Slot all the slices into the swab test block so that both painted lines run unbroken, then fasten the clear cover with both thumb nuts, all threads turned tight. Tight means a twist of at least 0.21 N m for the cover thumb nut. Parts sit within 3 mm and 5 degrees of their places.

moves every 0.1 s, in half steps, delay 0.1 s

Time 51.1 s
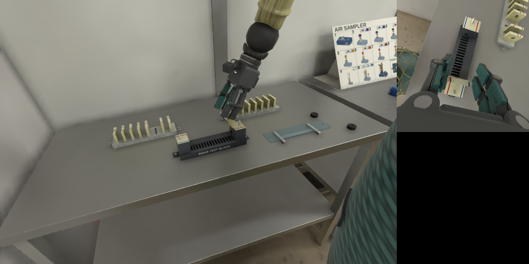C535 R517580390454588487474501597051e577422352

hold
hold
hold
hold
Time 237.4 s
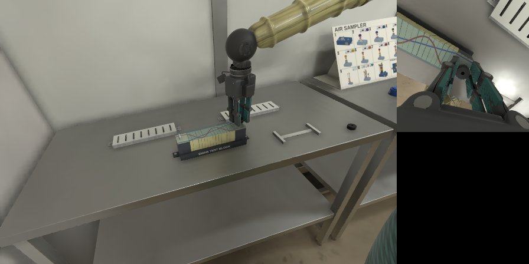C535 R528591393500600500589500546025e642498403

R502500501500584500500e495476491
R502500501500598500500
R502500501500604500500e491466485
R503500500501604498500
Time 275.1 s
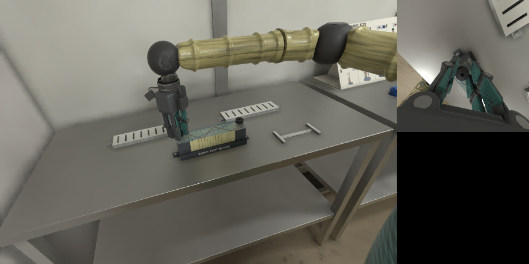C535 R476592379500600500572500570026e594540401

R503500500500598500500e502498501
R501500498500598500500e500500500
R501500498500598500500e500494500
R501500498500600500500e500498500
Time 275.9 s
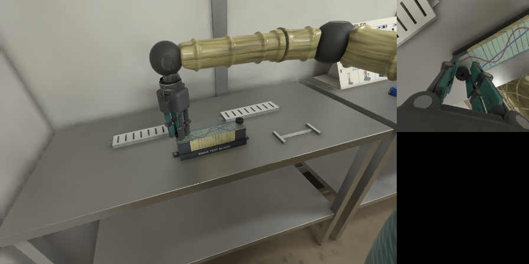C535 R477592379500600500574500433026e595538401

R498500496500598500500
R498500496500600500500e500498500
R497500498500600500500
R497500498499598502500e500500500
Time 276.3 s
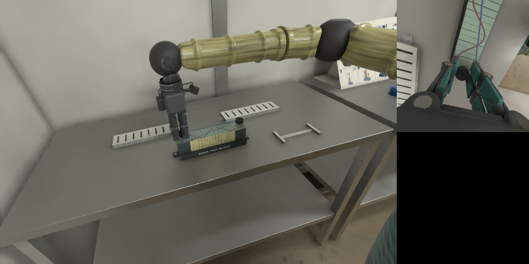C535 R477592379500600500517500401026e595538401

R497500498499598502500e500502500
R497500498500598500500e498498499
R496500499500600500500e498496499
R496500499500600500500e498496499
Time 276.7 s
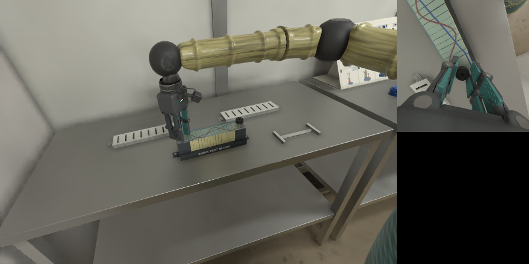C535 R477592378500600500437500422025e595537401

R496500499500598500500e500500500
R496500499502598501500e500500500
R496500499502598501500e494494498
R496500502500598500500e498496499
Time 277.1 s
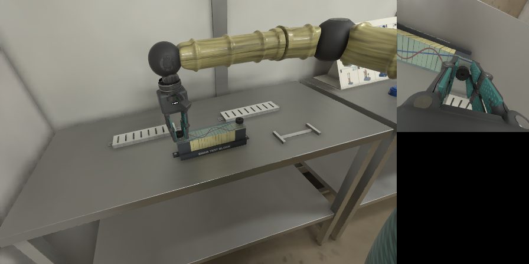C535 R477592378500600500401500487025e594537401

R496500502500600500500e498494499
R496500502500596500500e498494499
R496500502500582500500e498496499
R499500502500562500500
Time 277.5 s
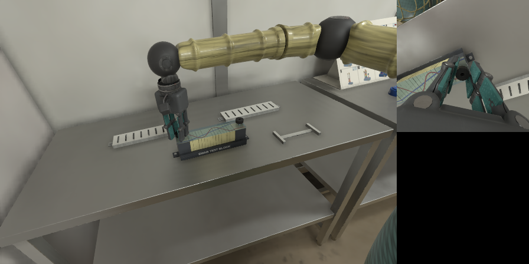C535 R476592378500600500413500550025e594536401

R499500502500532500500e496500499
hold
hold
hold
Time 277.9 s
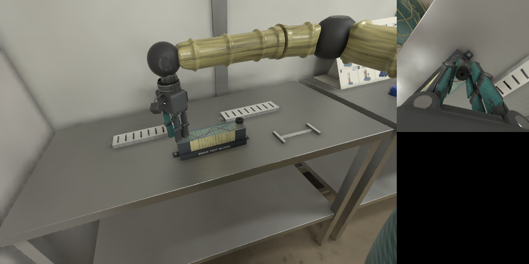C535 R476592378500600500431500572025e594536401

R500500500500480500510
R500500500500458500508e500500500
R500500500500434500500e500504500
R501500498500412500500e502508501
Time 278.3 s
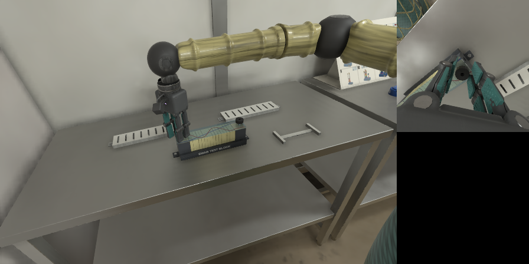C535 R476592378500600500417500556034e594536401

R501498498500402500500e502508501
R503500500500402500500e502504501
R503502500500402500500e500500500
R503500500500402500500e500500500
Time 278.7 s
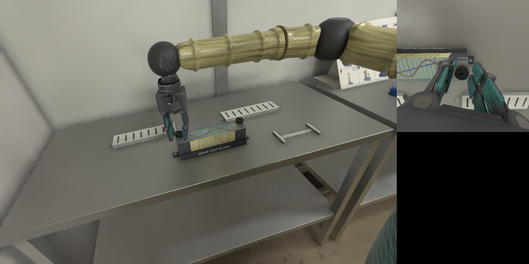C535 R476592378500600500400500495034e594537401

R503498500500402500500e502508501
R502498501500402500500e502506501
R502502501500400500500e500500500
R500502503500400500500e500502500
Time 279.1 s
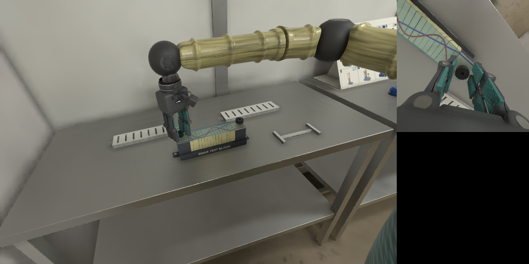C535 R477592378500600500438500421034e595538401

R500498503500402500500e500502500
R500498500500402500500e500500500
R500500500500402500500e500502500
R500500503500402500500e500502500
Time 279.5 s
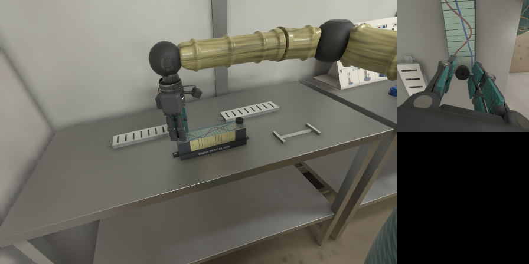C535 R477592379500600500509500400034e595538401

R500500503500402500500e500504500
R499498502499402502500e502504501
R497498500499402502500e500502500
R497500500502402501500e500504500
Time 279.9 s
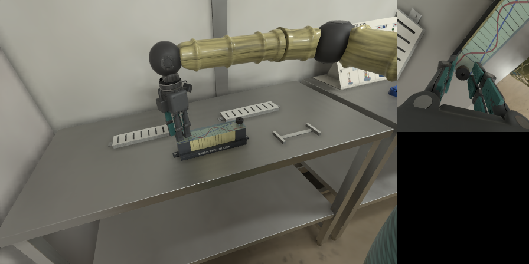C535 R477592379500600499575500434034e595539401

R497502500502402501500e500506500
R497498500500402500500e498498499
R498500499500400500500e496502499
R498498499500400500500e500502500
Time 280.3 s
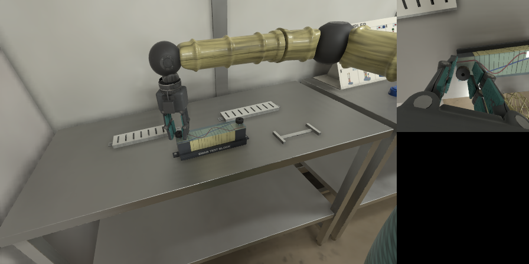C535 R476592379500600500600500503034e594540401

R498500499500402500500e498498499
R498504499500402500500e494504498
R498498499500402500500e500504500
R500496497500402500500e500502500
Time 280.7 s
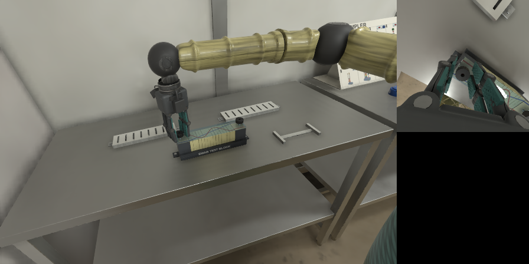C535 R476592379500600499577500564034e594540401

R498502496500410500500
R498502499500424500500e498500499
R500496500500450500500
R501500498500480500500
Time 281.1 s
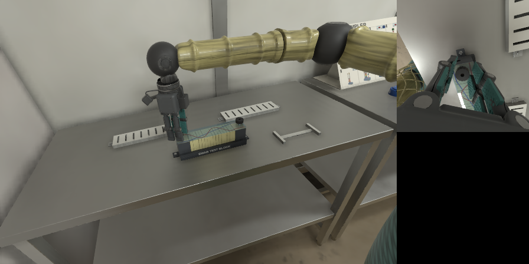C535 R476592379500600500515500599034e594540401

hold
hold
R500500500
hold
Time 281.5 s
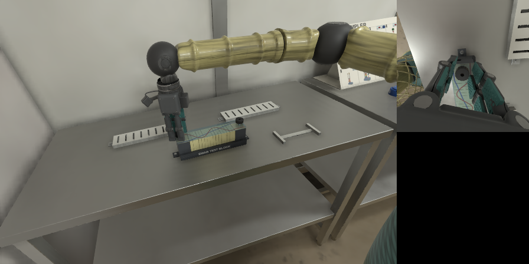C535 R476592379500600500511500599034e594539401

R500498500500504500466
R500500500500520500500
R500500500500542500500e500498500
R502500501500568500500e500500500
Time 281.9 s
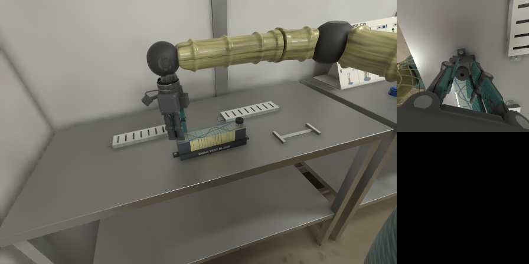C535 R476592379500600500527500596026e594539401

R502500501500588500500e500498500
R502500501500596500500e502502501
R502500501500598500500e502498501
R503500500500600500500e502498501
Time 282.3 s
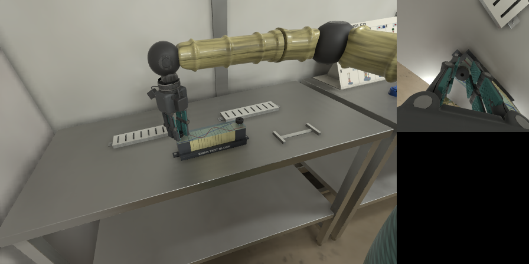C535 R476592379500600499577500563026e594539401

R501500498500600500500e500496500
R501500498500598500500e500494500
R501500498500598500500e500496500
R501500498500598500500e500494500
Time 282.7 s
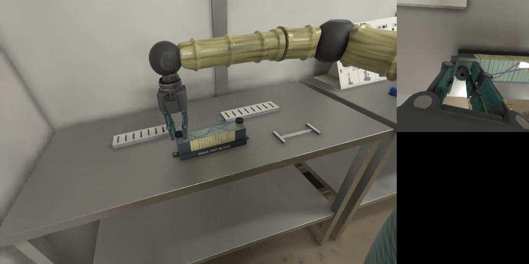C535 R477592380500600500600500492025e595538401

R501500498500598500500e500494500
R500500497500598500500e500496500
R500500497500600500500e496498499
R500500497500600500500e500498500
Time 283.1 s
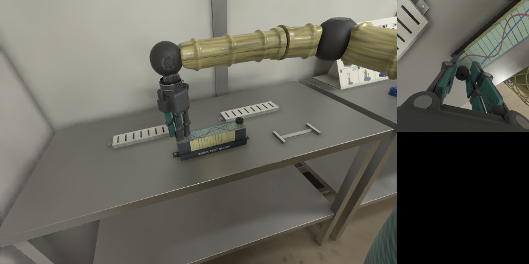C535 R477592379500600500560500420025e595537401

R500500497500598500500e500498500
R498500499500598500500
R497500498500598500500e498494499
R497500498500598500500
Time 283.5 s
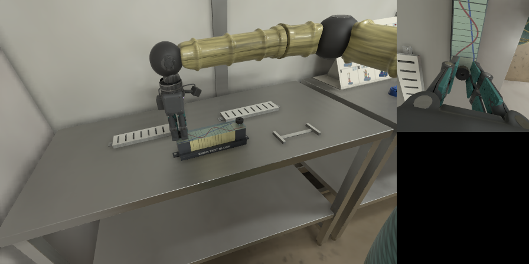C535 R477592379500600501498501400025e595535401

R497500498500600500500e498496499
R497500498500600500500e498498499
R497500498500598500500e498496499
R497500498500598500500e498494499
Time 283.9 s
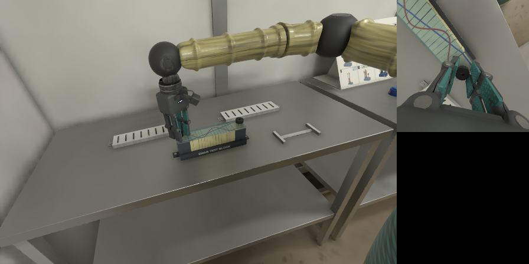C535 R477592378500600501424501435025e595534401

R496500499500598500500e498494499
R496500499500598500500e497490498
R496500499500598500500e497490498
R497500500500600500500e498494499
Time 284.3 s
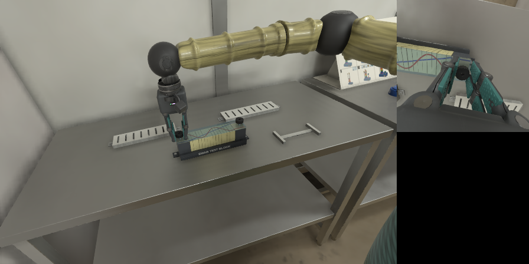C535 R477592378500600500400500496025e594533400

R497500500500598500500e498494499
R497500500500588500500e498492499
R497500500500574500500
R497500500500548500500e498494499
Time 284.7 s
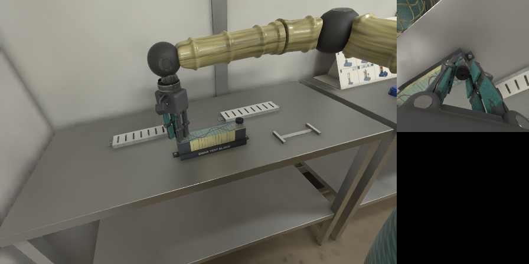C535 R476592378500600500421500561025e594531400

hold
hold
R498500499500500500500
hold
